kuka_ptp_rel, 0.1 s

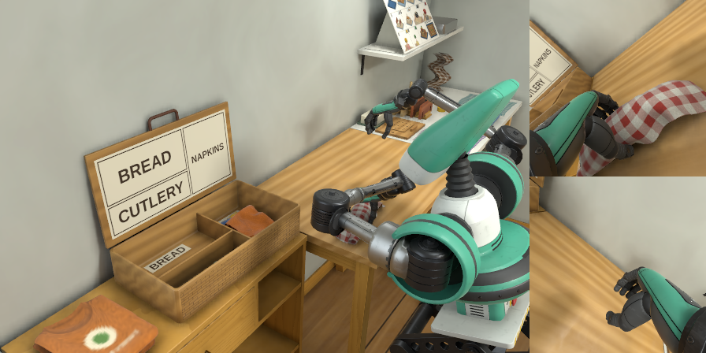R joints 114 91 -74 102 88 -72 10, 529 -467 1000, 9 0 -100, 100 2 9, 41, tips 15 19 124, 21 75 125, 4 75 125, -12 75 122, -28 77 109. L joints 105 -9 -95 98 45 -103 109, 442 -177 828, 17 2 -98, -98 -9 -17, 63, tips 16 -1 124, 21 -80 125, 4 -78 125, -13 -75 122, -28 -90 109. Torso joints 135. Base. Camera -155 1133 1712, 53 -71 -46, -80 -60 0

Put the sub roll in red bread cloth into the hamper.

R: GRIP(41.0)
L: PTP_REL {A1 0.20, A2 0.02, A3 0.37, A4 0.04, A5 0.19, A6 -0.21, A7 -0.23}
L: GRIP(48.7)
